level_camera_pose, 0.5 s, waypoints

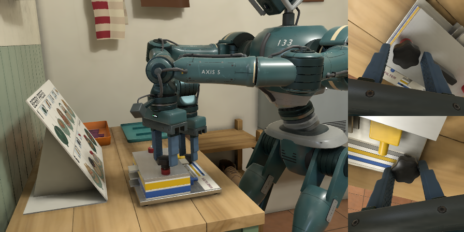R 30 340 932, 2 100 0, -71 1 70, 36. L -31 274 738, 0 100 1, -64 -1 77, 46. Base. Camera 381, -1 23 97, 100 4 0
R507585483502600500429501570036 L492569434500600501436499577046 B500500500

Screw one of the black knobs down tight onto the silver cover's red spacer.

R507585483502600500429501570000 L490565436498599484435511576046
